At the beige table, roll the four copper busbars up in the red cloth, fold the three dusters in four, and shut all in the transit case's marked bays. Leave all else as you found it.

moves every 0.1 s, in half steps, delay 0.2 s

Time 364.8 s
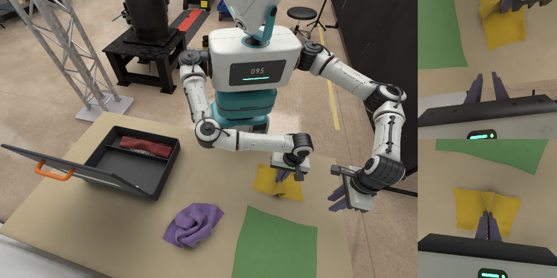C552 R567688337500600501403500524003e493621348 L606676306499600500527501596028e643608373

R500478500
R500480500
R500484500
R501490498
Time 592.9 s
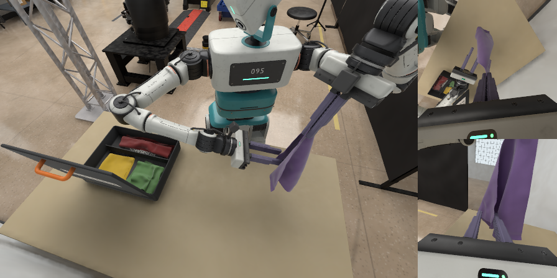C552 R556639335596528493493500400033e422609366 L557594324471594481557501418002e626579366

hold
hold
hold
hold
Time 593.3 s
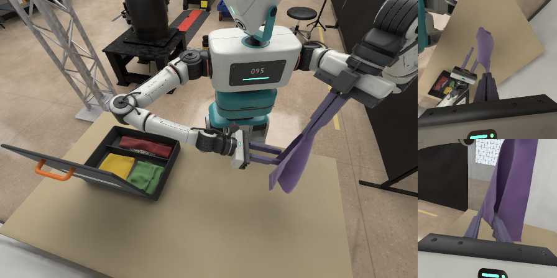C552 R556639335596528493493500400033e422609366 L557594324471594481557501418002e626579366

hold
hold
hold
hold
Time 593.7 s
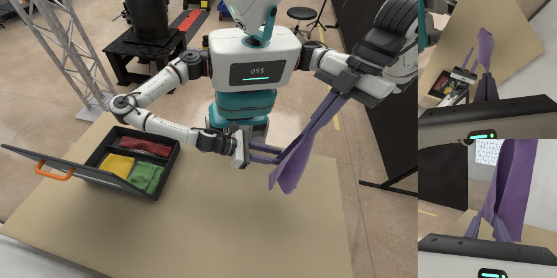C552 R556639335596528493493500400033e422609366 L557594324471594481557501418002e626579366

hold
hold
hold
hold
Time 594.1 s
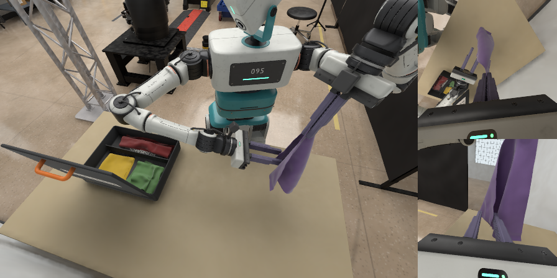C552 R556639335596528493493500400033e422609366 L557594324471594481557501418002e626579366

hold
hold
hold
hold
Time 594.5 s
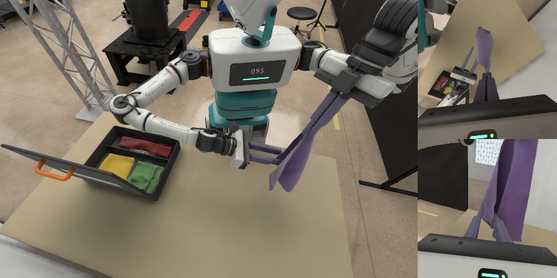C552 R556639335596528493493500400033e422609366 L557594324471594481557501418002e626579366

R500500500500500500493
hold
hold
hold
R500500500500500500493
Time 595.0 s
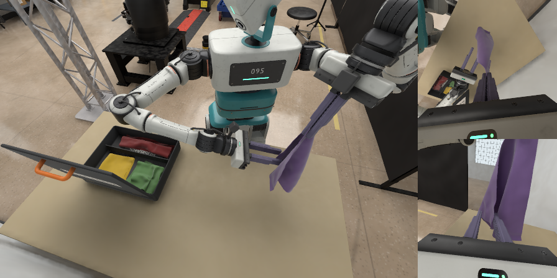C552 R556639335596528493493500400032e422609366 L557594324471594481557501418002e626579366

hold
R500500500500500500493
hold
R500500500500500500488
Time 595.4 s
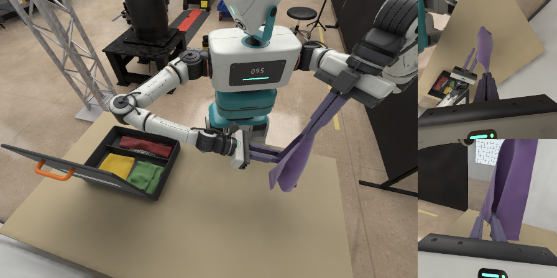C552 R556639335596528493493500400012e422609366 L557594324471594481557501418002e626579366

hold
hold
hold
hold
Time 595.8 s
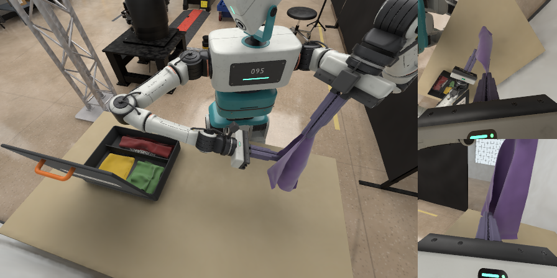C552 R556639335596528493493500400002e422609366 L557594324471594481557501418002e626579366

hold
hold
hold
hold
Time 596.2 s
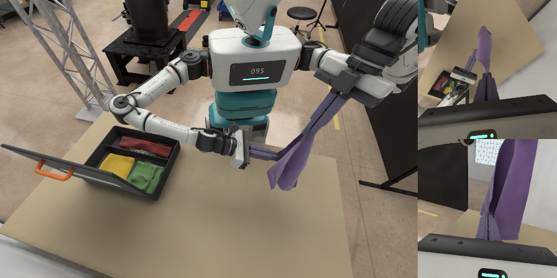C552 R556639335596528493493500400002e422609366 L557594324471594481557501418002e626579366

hold
hold
hold
hold
hold
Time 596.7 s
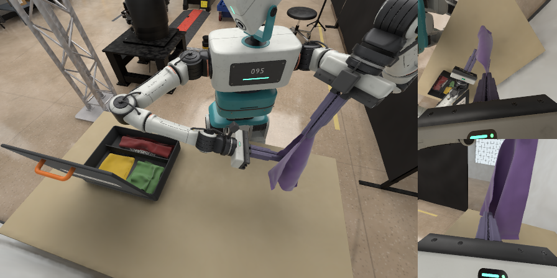C552 R556639335596528493493500400002e422609366 L557594324471594481557501418002e626579366

hold
hold
hold
hold
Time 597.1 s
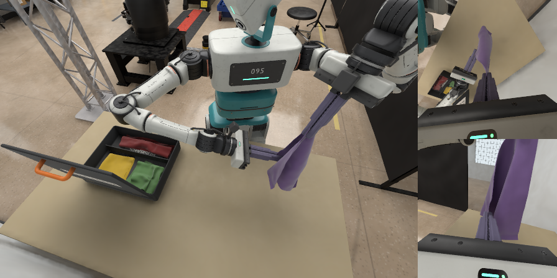C552 R556639335596528493493500400002e422609366 L557594324471594481557501418002e626579366

hold
hold
R498500499502500501500 L502500501500498500500
R498498496 L503500499501496498500
R495496492504496505500 L505500496502490497500e503486507
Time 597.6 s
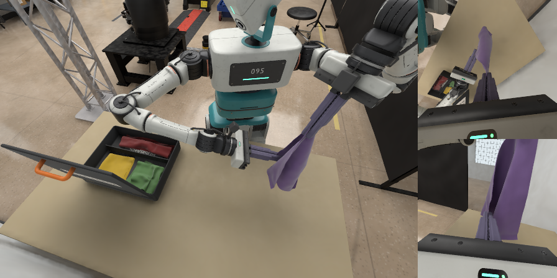C552 R556639335596528493493500400002e422609366 L557594324471594481557501418002e626579366

R494496491506494506500 L509500494502484497500e505476510
R493494488507492507500 L512502493502478497500e506474513
R490492486508492510500 L514502493503474495500e505472515
R488492485507492512500 L514502493503472495500e502468516
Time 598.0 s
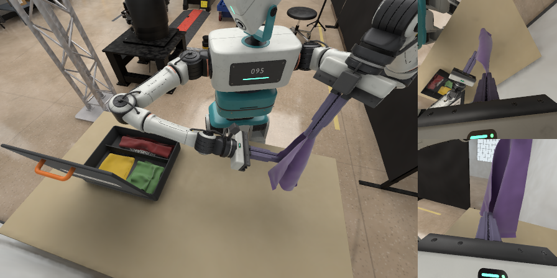C552 R555638333595531497496503400002e422608365 L559594323475595480565500424002e626576367

R490492486507492512500 L514502493505472496500e502470516
R491490485505492510500 L514502493504470498500e499480509
R489490483505494510500 L515502491504470498500e495488504
R489492483505496510500 L514504493504472498500e494490501
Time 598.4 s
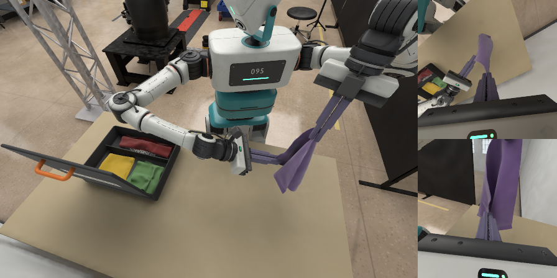C552 R552636330592539505502508400002e424604363 L562594322483596478579500439002e627569371

R489492483502496511500 L513504492504472498500e497484508
R489492483500496512500 L513504492503470499500e498478511
R491492485500498512500 L513504494503470499500e497486508
R489492483498498511500 L514504493504472501500e494492501
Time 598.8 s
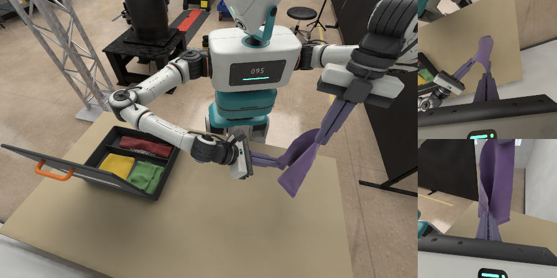C552 R550634326588546509505511401002e427600361 L565595320489597478591501458002e626566372

R489492483498498511500 L513506492506472499500e491494499
R488490485498498511500 L512506493506470499500e491486503
R488492485498498511500 L512506493506470499500e490482508
R489492483498500511500 L513506494506472499500e490486505
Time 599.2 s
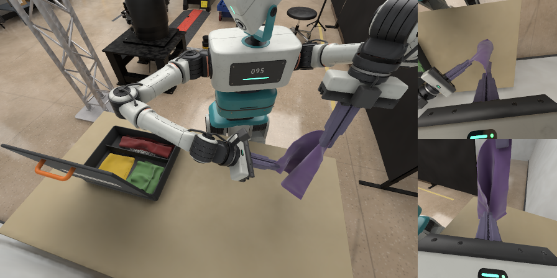C552 R548633323584553510505511401002e429596360 L567596318494598480597501477002e625564373

R489492483496500509500 L513506492506472499500e488494500
R491492485495498511500 L512506493506470499500e489496498
R491492485495498511500 L512508493506470499500
R491492485495500511500 L512508493504472501500
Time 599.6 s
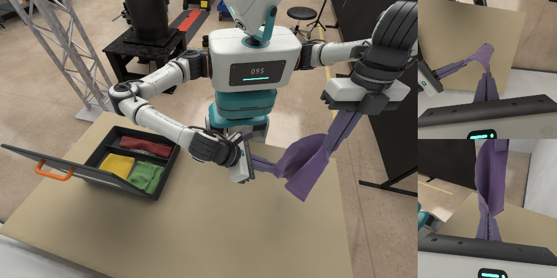C552 R545630319579560509505508400002e431592359 L570598316499599484600501502002e623561373

R491492485497500512500 L512508493504472501500e492492502
R491494485497500512500 L512508493503470499500e490484505
R491492485497500512500 L510508492503470499500e491490503
R493492486497498512500 L510508492503470502500
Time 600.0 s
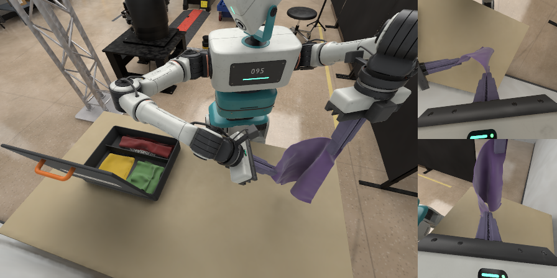C552 R543629316574567508505506400002e434587358 L573600315503599488597500524002e621560373

R494492487497498512500 L513508492503472502500
R495494485497498512500 L512510493503472502500
R495492485497498512500 L509508494503470502500
R494492487497498512500 L510510492503470502500
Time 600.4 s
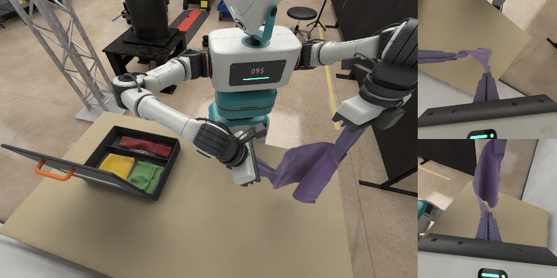C552 R541627313567574507505504400002e438583356 L576602313504600491589501545002e619560373

R494492487497500512500 L510510492502470504500
R494494487498498513500 L510510492502472504500
R494494487498498513500 L510510492503472502500e496500499
R496494488497498515500 L508512491503470502500
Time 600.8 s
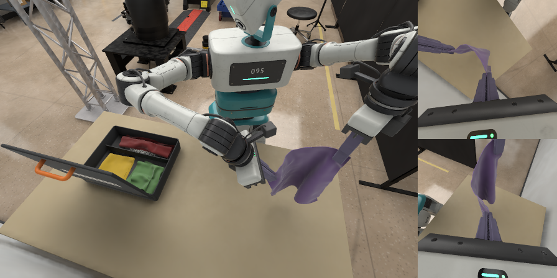C552 R540625310560580506506503400002e443579355 L577604312503600494576501565002e619561372

R496494488496498514500 L507512493502470504500
R494492487496498514500 L509514494502472504500
R494492487497498515500 L511512490503470502500
R494494487498498518500 L511512490502470501500
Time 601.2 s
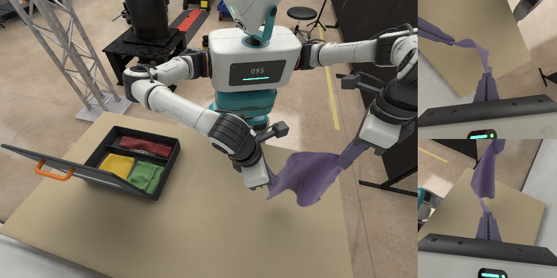C552 R539624307551586505507502400002e449575353 L579606310501600497560501580002e618562371

R494494484496498517500 L508514491502472501500
R495494485496500517500 L511514490502472501500
R495494485498500518500 L509514489500470500500
R494494484497498519500 L510516488500470500500e498500499
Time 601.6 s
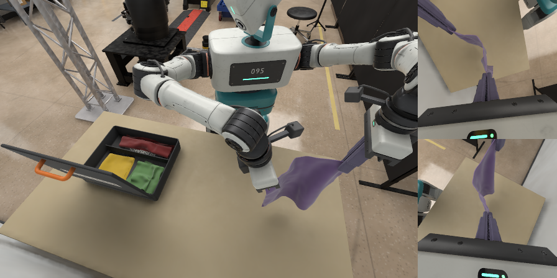C552 R537622304539592504508501400002e456571352 L582609308500600500541500591002e618564370

R494494484496498521500 L510518488500470500500
R495494482496498521500 L509518487500470500500
R496496481497498522500 L510520485500472500500
R496496481496500524500 L508520484500472500500
